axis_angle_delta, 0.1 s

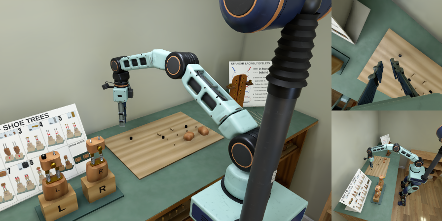R 692 58 156, -1 2 -100, 77 -64 -2, 27. Base. Camera -309 594 811, 69 -55 -47, -61 -79 3

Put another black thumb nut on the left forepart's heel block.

position: 2.2 -4.0 -3.5; rotation: -0.17 -0.16 0.97 3.1
base: 0.0 0.0 0.0
